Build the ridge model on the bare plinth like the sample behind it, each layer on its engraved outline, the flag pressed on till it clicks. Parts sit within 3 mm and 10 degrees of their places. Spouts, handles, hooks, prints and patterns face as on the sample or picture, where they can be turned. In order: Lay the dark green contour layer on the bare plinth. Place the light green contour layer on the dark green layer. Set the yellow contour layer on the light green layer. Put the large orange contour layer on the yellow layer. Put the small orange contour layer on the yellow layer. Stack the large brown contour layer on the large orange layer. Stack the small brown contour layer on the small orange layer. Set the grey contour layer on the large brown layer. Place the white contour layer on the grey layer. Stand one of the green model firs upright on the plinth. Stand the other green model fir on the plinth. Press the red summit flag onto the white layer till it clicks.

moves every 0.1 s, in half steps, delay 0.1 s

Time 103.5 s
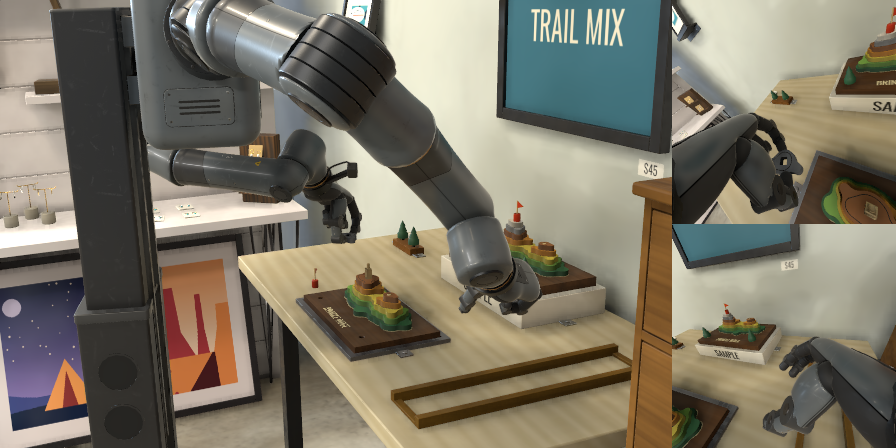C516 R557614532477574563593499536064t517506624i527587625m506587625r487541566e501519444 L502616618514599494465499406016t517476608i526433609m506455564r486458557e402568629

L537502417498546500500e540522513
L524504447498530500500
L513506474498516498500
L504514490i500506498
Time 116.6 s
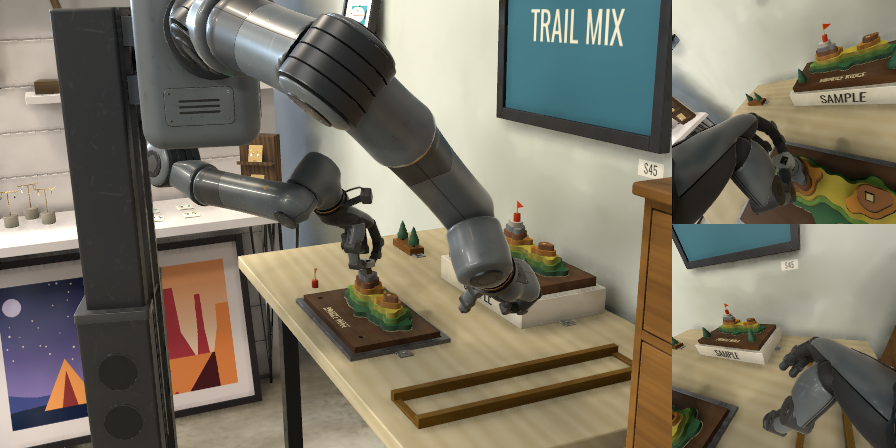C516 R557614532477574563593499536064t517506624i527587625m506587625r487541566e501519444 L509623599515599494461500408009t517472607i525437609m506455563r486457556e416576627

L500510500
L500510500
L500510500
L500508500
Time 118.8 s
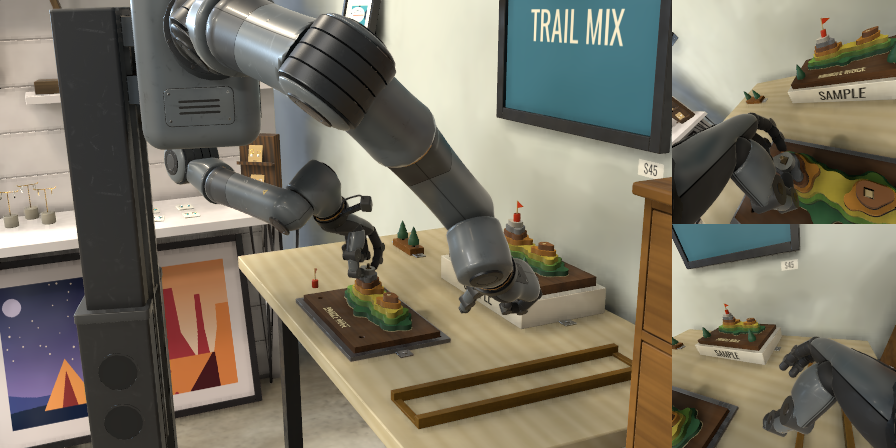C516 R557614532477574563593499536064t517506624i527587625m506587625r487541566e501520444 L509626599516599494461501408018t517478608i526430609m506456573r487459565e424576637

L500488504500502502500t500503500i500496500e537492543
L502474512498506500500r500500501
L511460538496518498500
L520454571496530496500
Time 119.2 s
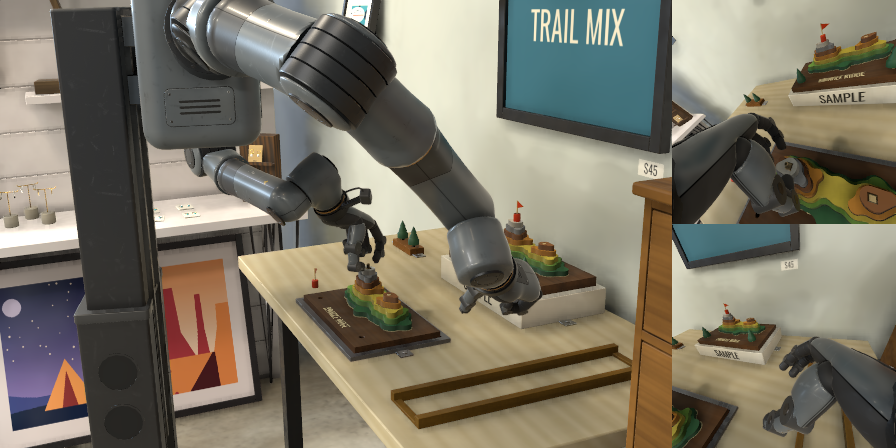C516 R557614532477574563593499536064t517506624i527587625m506587625r487541566e501520444 L510622601515599493457500410022t517480608i526427609m506457575r487460566e432574646

L531468601494542494500e480404621
L538488621492552492500e483362635
L542498631490556492500e488334624
L542498631490558494500e501328596
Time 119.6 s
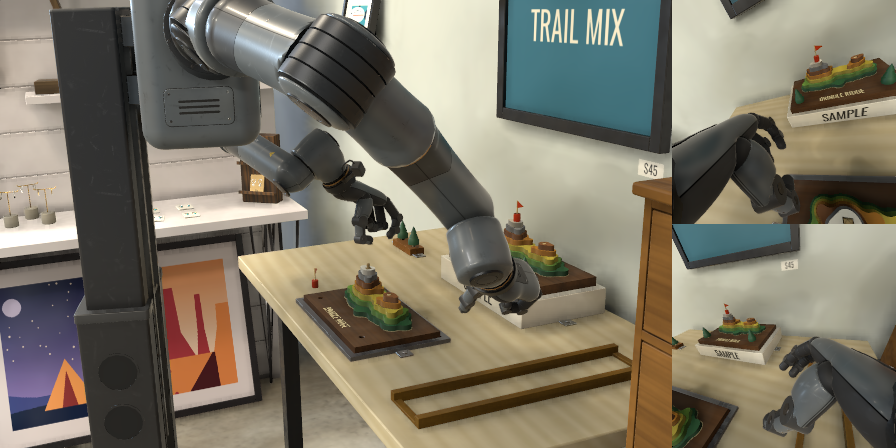C516 R557614532477574563593499536064t517506624i527587625m506587625r487541566e501520444 L517617623515597483430498428022t517481608i526426609m506457575r487460567e428555670

L542498629488558494500e516338567
L542500629488556494500e527370541
L540500617488550496500
L536498603490542498500
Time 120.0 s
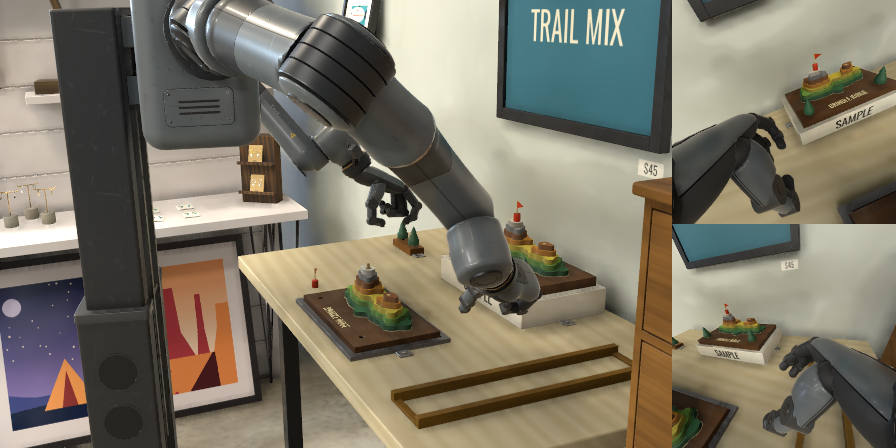C516 R557614532477574563593499536064t517506624i527587625m506587625r487541566e501520444 L526616649508595470407496464022t517481608i526426609m506457575r487460567e431522685

L533500595492538498500
L531502585492536498500
L529500577494534498500e558494504
L527502575494532500500e544524500
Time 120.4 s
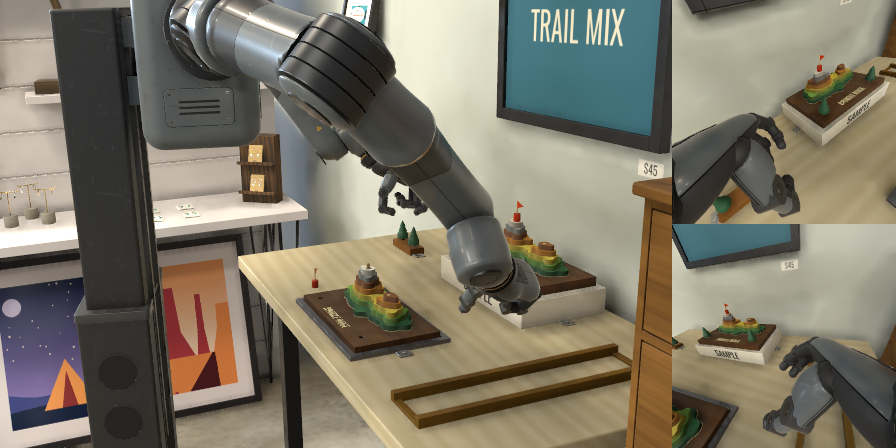C516 R557614532477574563593499536064t517506624i527587625m506587625r487541566e501519444 L533616669499593463400495492022t517481608i526426609m506457575r487460567e443512688

L520520571494532504500
L520542569494530504500
L520562561494528502500
L513574540496518502500
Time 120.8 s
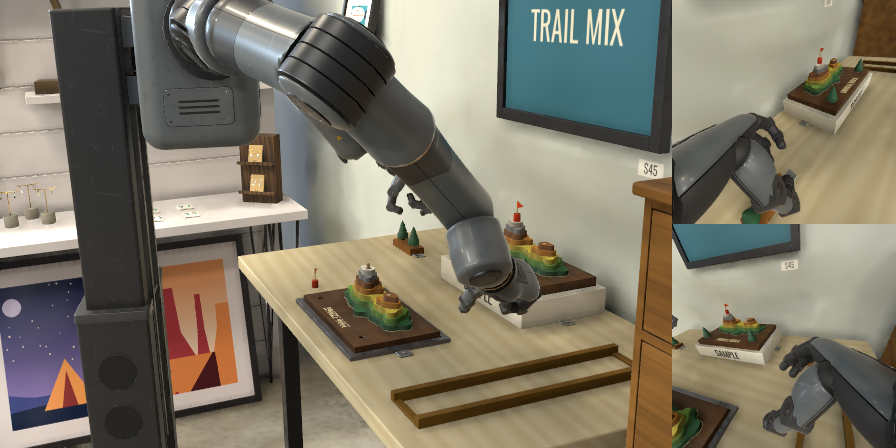C516 R557614532477574563593499536064t517506624i527587625m506587625r487541566e501519444 L537622684487591460401493515022t517481608i526426609m506457575r487460567e454521687

L507574520498508500500
L502554508
L498530504502500500500
L498512502
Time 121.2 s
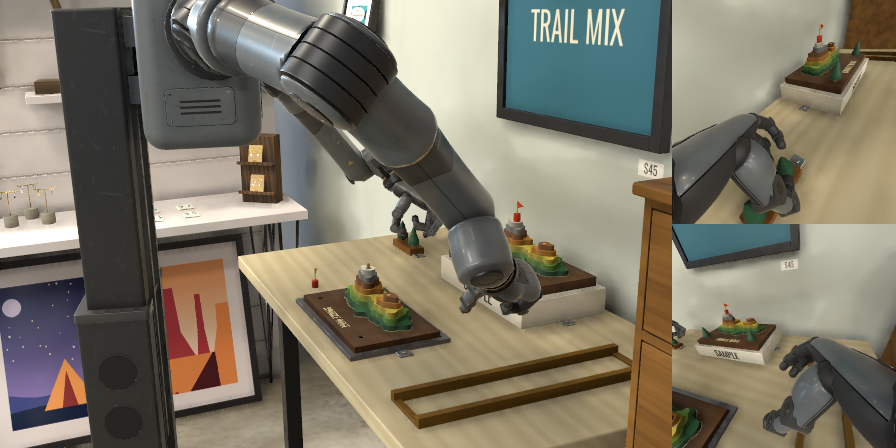C516 R557614532477574563593499536064t517506624i527587625m506587625r487541566e501519444 L539636688484590459403493522022t517481608i526426609m506457575r487460567e463538681

hold
hold
hold
hold
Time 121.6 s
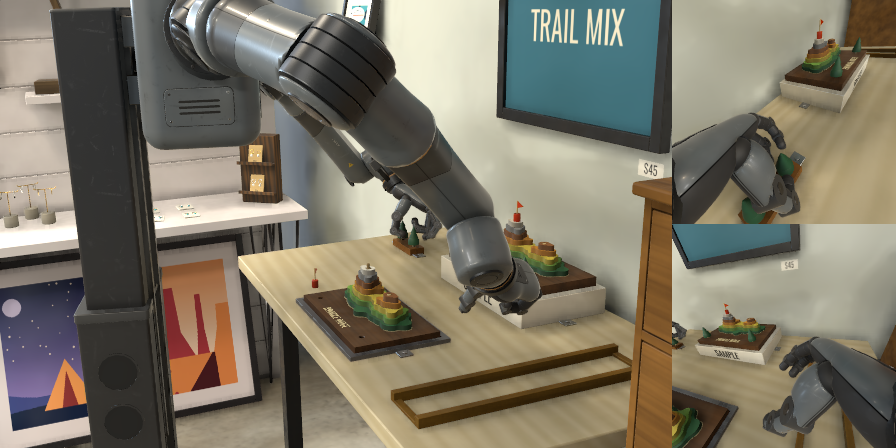C516 R557614532477574563593499536064t517506624i527587625m506587625r487541566e501519444 L538637688484590460403493522022t517481608i526426609m506457575r487460567e464539680

hold
L498506502
L498512502
L500516500
L500516500t500497500i500503500
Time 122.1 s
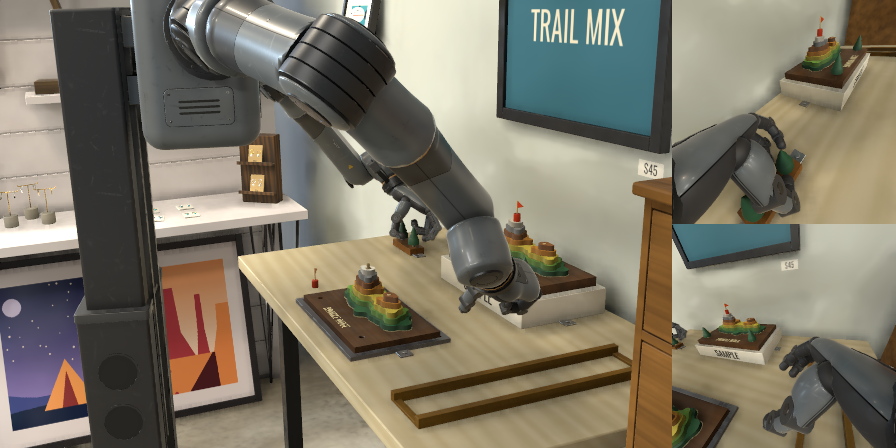C516 R557614532477574563593499536064t517506624i527587625m506587625r487541566e501519444 L538638688484590460403493522022t517481608i526426609m506457575r487460567e465540679

L500512500t500495500i500505500
L500506500
Li500505500
L500500500i500505500
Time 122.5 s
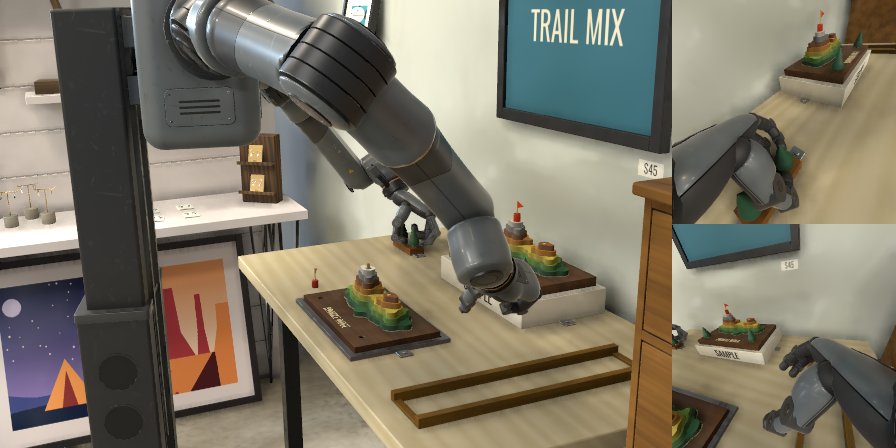C516 R557614532477574563593499536064t517506624i527587625m506587625r487541566e501519444 L538640688484590460403493522016t517476608i526431609m506457575r487460567e466542678

Lt500499500i500505500
Lt500498500i500505500
Lt500497500i500505500
Lt500500499i500501500
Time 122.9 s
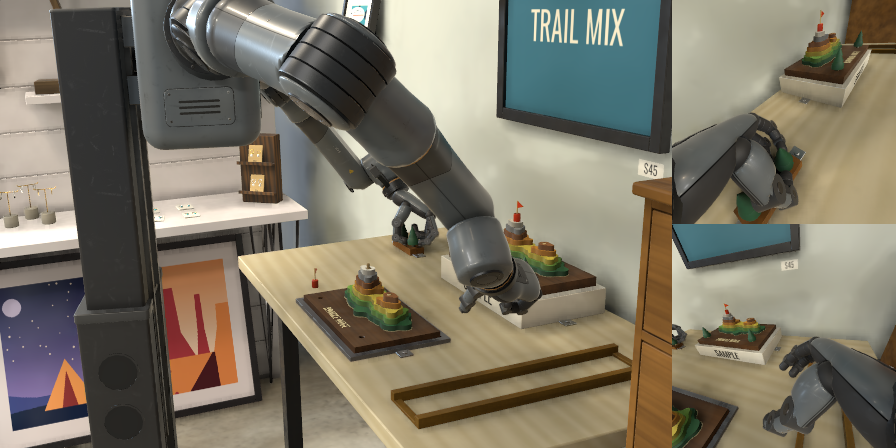C516 R557614532477574563593499536064t517506624i527587625m506587625r487541566e501519444 L538640688484590460403493522012t517475608i525436609m506457575r487460567e466543678

Lt500498498i500503498m500500499r500500499
Lt501495498i500505497m500500497r500500497
Lt501493498i500507496
Lm500500497r500500497
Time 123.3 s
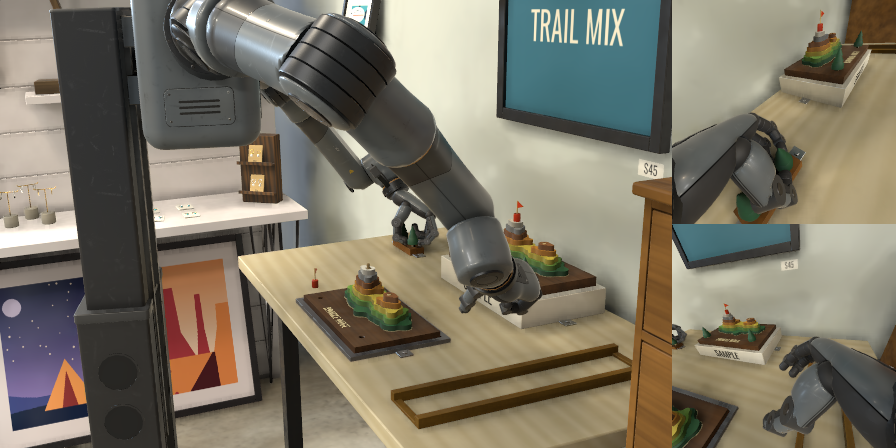C516 R557614532477574563593499536064t517506624i527587625m506587625r487541566e501519444 L538640688484590460403493522010t517474607i525437609m506456573r487460565e466543678

L500498500t501493498i500508497m500500497r500500497
L500488500m500500497r500500497
L500474500m500500497r500500497
L494466492500498500500m500500497r500500497
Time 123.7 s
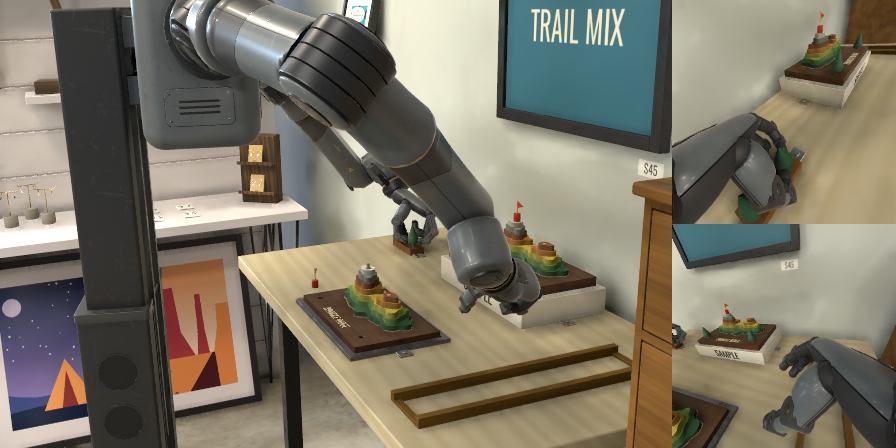C516 R557614532477574563593499536064t517506624i527587625m506587625r487541566e501519444 L538639688484590460403493522009t517473607i525437609m506456570r487460561e465542678

L485464478500496500500
L468478453500490500500m500500497r500499497
L453490426500484500500
L437498402500480500500
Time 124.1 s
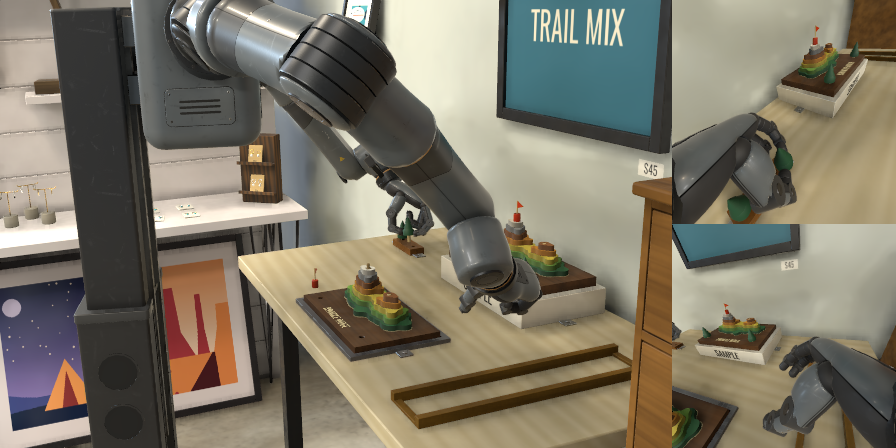C516 R557614532477574563593499536064t517506624i527587625m506587625r487541566e501520444 L534633681486590459402493516009t517472607i525437609m506456566r487459558e457532684

L432498392500478500500m500499498r500499499
L428500386500478500500
L430500384500478500500
L428502384500478500500
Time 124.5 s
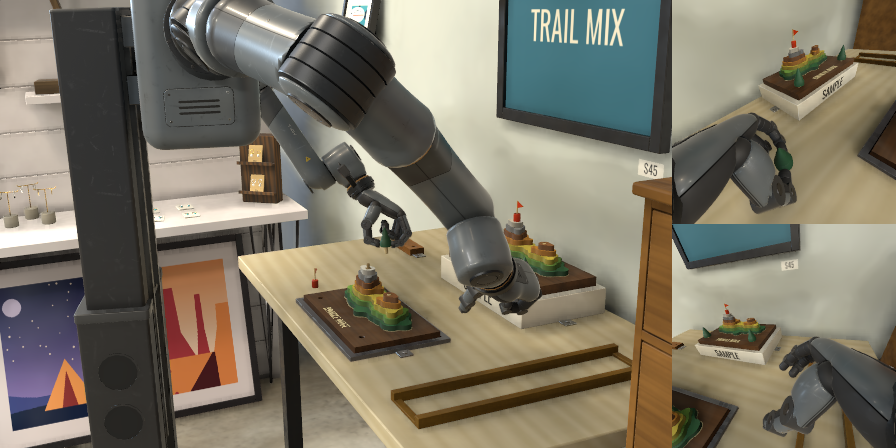C516 R557614532477574563593499536064t517506624i527587625m506587625r487541566e501520444 L519633658493591459400493500010t517472607i525437609m506455564r487458557e440525686

L428502386500476500500
L428500388500476500500
L428500390500476500500
L428500390500476500500e393550414
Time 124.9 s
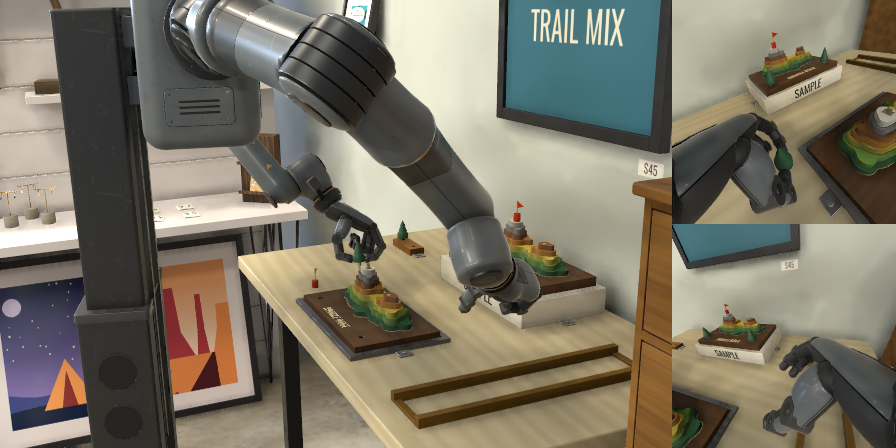C516 R557614532477574563593499536064t517506624i527587625m506587625r487541566e501520444 L504633634501591458402493483010t517472607i525437609m506455564r487458557e417534678

L430500392500476502500e401544401
L439500402500480502500e412536395
L451500420500484500500e429522402
L468500449500490500500
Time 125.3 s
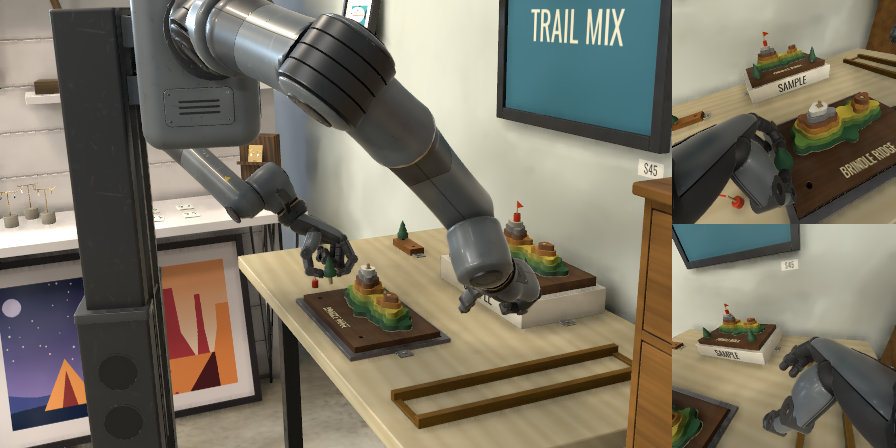C516 R557614532477574563593499536064t517506624i527587625m506587625r487541566e501520444 L490633612507591459406492467010t517472607i525437609m506455564r487458557e395543657

L483504475
L494512490
L498518498498500500500
L500512500
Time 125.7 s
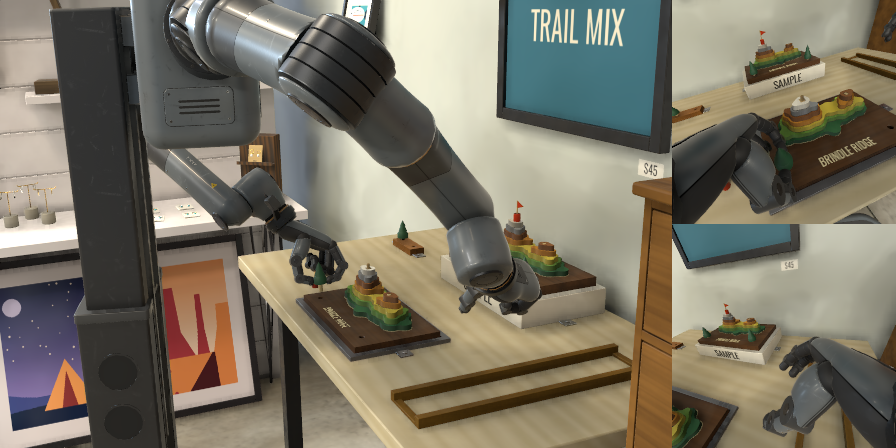C516 R557614532477574563593499536064t517506624i527587625m506587625r487541566e501520444 L487635607508591460407492464010t517472607i525437609m506455564r487458557e389545647

hold
hold
hold
hold
L500502500502500500500
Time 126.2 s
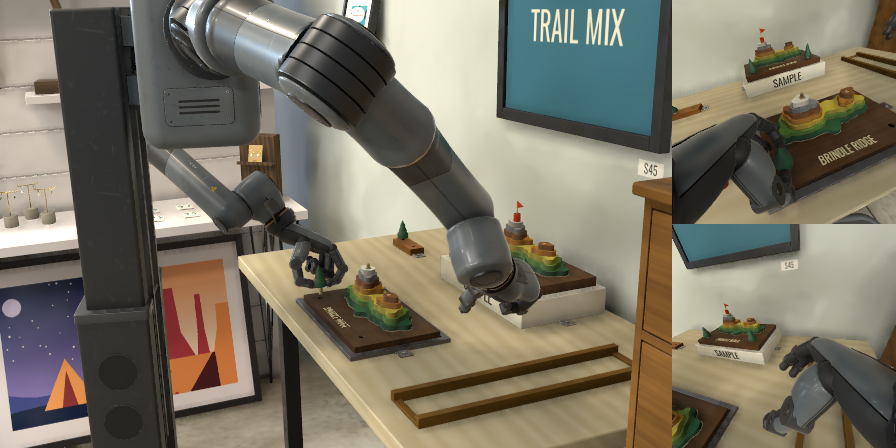C516 R557614532477574563593499536064t517506624i527587625m506587625r487541566e501519444 L487636607508591459407492464010t517472607i525437609m506455564r487458557e389546646

L500506500506498502500
L498508498506498504500
L498508498
L500510500
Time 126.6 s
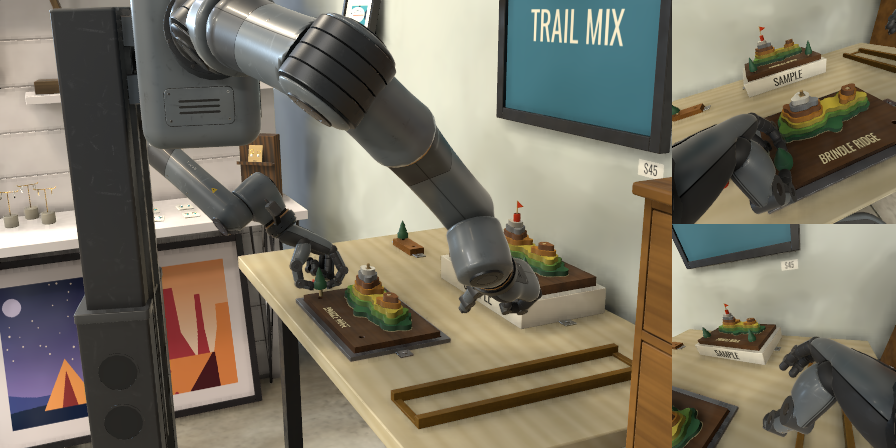C516 R557614532477574563593499536064t517506624i527587625m506587625r487541566e501519444 L487637607507592462407492463010t517472607i525437609m506455564r487458557e389547645

L500510502
L500510502
L500510500
L500508500
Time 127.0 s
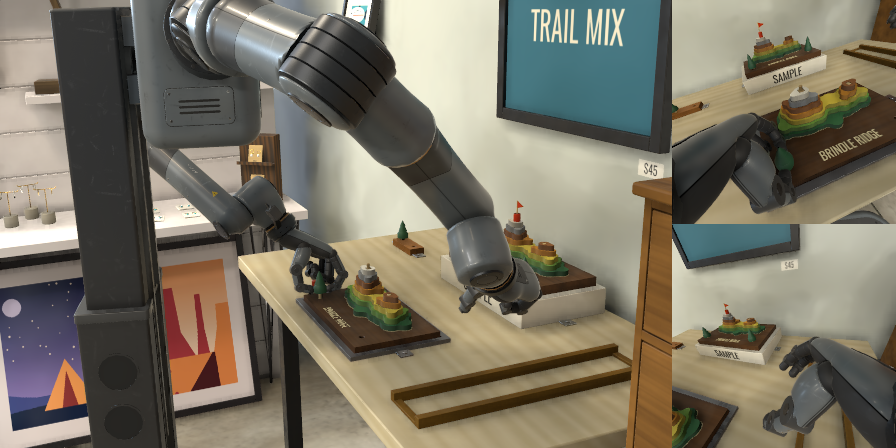C516 R557614532477574563593499536064t517506624i527587625m506587625r487541566e501519444 L487639607507592462407492463010t517472607i525437609m506455564r487458557e389548645

L500510498t502495499m500500499r500499500
L500510498i499507497
L500500500
L502494496t502494499i500506498
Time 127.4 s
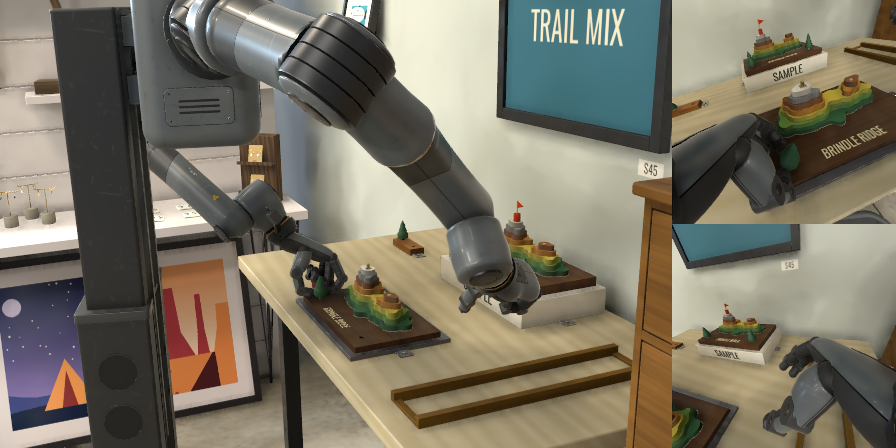C516 R557614532477574563593499536064t517506624i527587625m506587625r487541566e501520444 L487641607507592462408492463006t517470607i525441607m506455563r486457557e390549644

Lt500495499i500504500
hold
Lt500496499i500503500
Lt500496499i500504499
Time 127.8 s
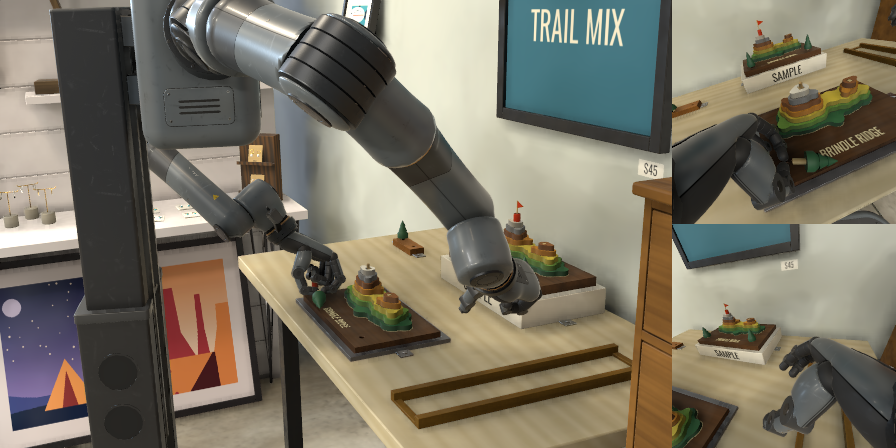C516 R557614532477574563593499536064t517506624i527587625m506587625r487541566e501519444 L487640607507592462407492463000t518464606i525447606m506455563r486457557e390549644

Lt500496499
Lt500496499i500504499
L498498500t499503502i500494503m500501512r500503510
L498494500t499509502i501488503
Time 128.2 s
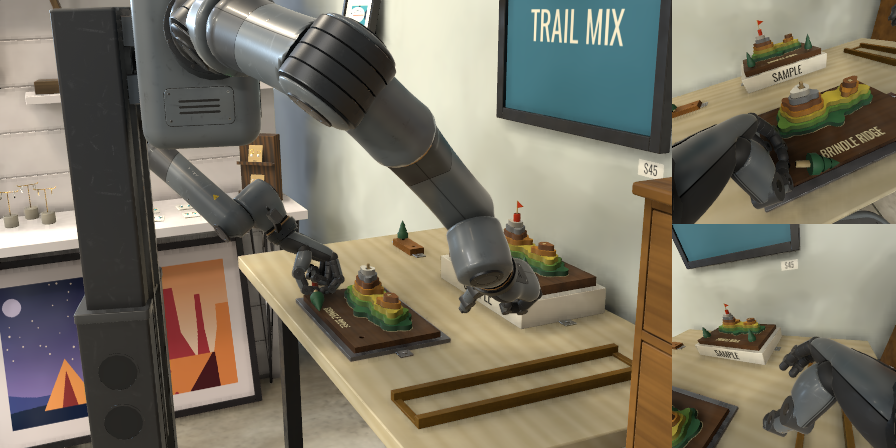C516 R557614532477574563593499536064t517506624i527587625m506587625r487541566e501519444 L487640607507592462407492463000t518461605i524450606m506455563r486457557e390549644

L500490500t499514503i501483503r500503507
L500480498504500500500t500517501i502481501r500500503
L498468496508500500500t500512501
L496460492516502501500t500508501
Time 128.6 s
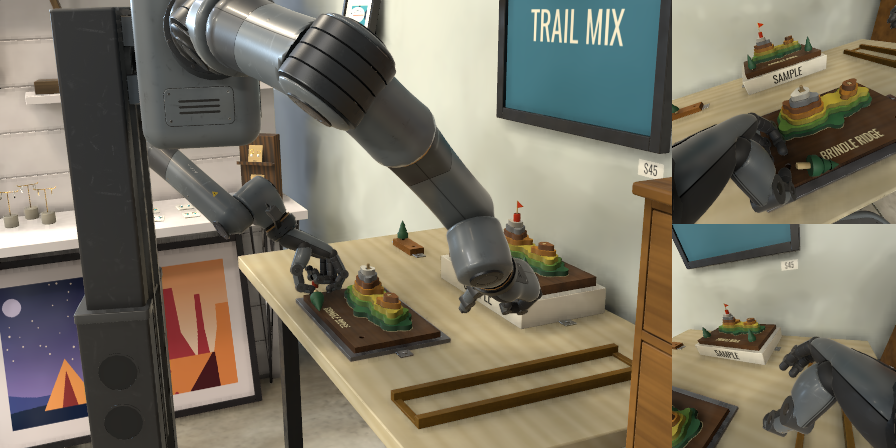C516 R557614532477574563593499536064t517506624i527587625m506587625r487541566e501519444 L487638607507593463407492463012t517474608i526434609m506456575r487460566e389548644

L498458488524502503500t500503500
L495460484532500505500
L495466484534500507500e499514476
L496474486532502507500e503518478
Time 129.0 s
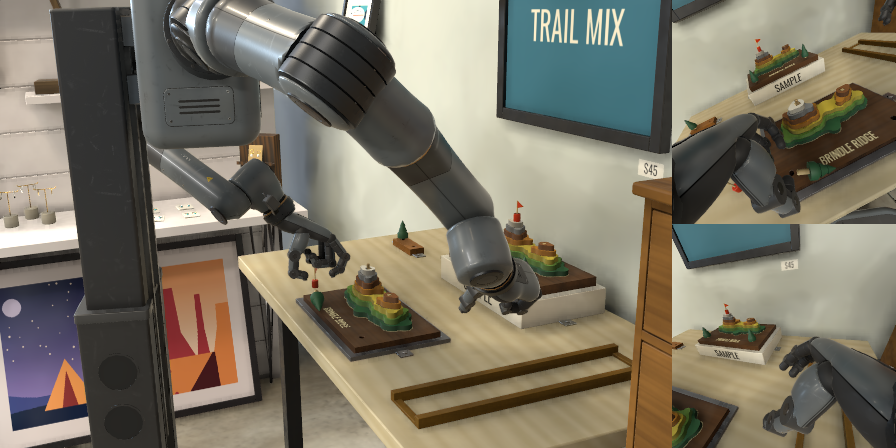C516 R557614532477574563593499536064t517506624i527587625m506587625r487541566e501520444 L486629605505598480407497463023t517481608i526426609m506456575r487460567e387547641

L498482488528502505500e503520476
L498490492518502503500
L500496496508500502500
L500500500
